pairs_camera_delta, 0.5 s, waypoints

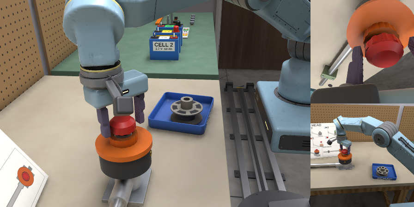R -82 44 524, 3 89 45, 78 -31 55, 62. Camera 426, -3 -89 -46

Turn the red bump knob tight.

position x=+31 y=+4 z=-10 rotation rx=-2.1 ry=-59.6 rz=-30.4
